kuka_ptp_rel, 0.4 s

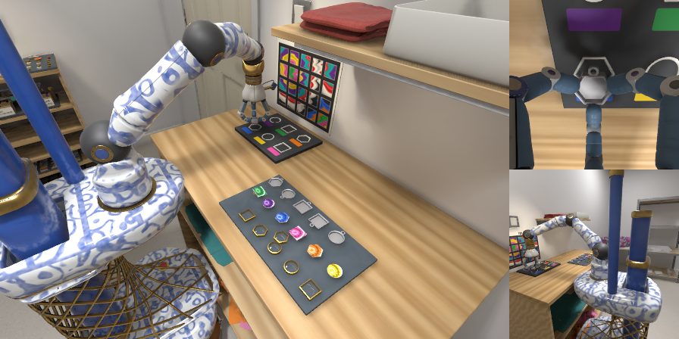R joints -159 -50 -125 85 -43 68 161, 571 117 49, 0 0 -100, -50 -87 0, 31, tips 0 -25 133, 20 11 133, -20 11 133. Torso joints 437. Base. Camera 65 -678 556, 42 66 -63, 84 -55 -2

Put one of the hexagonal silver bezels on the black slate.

PTP_REL {A1 0.23, A2 -2.04, A3 -0.72, A4 0.51, A5 -0.78, A6 -2.29, A7 -0.03}
GRIP(16.8)
